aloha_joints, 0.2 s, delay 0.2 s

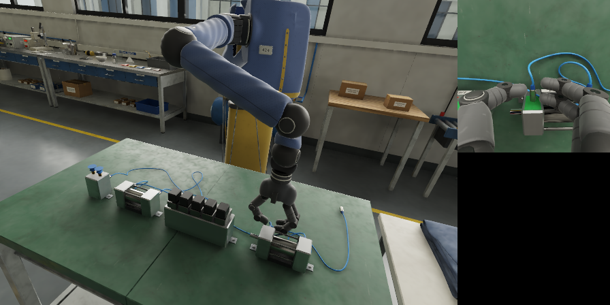R joints 85 28 -105 78 -72 -2 85, 876 -178 908, 1 0 -100, 57 82 1, 21, tips 0 -23 159, 15 21 160, -15 21 160. Torso joints 853. Base. Camera 1445 -451 1473, -87 17 -46, 15 99 8
[1.484, 0.484, -1.836, 1.355, -1.249, -0.028, 1.481, 0.14, 0.000, -0.023, 0.159, 0.015, 0.021, 0.160, -0.015, 0.021, 0.160, 0.853, 0.000, 0.000, 0.000]

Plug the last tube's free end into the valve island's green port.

[1.531, 0.526, -1.855, 1.626, -1.192, -0.195, 1.390, 0.14, 0.000, -0.023, 0.159, 0.015, 0.021, 0.160, -0.015, 0.021, 0.160, 0.852, 0.000, 0.000, 0.000]
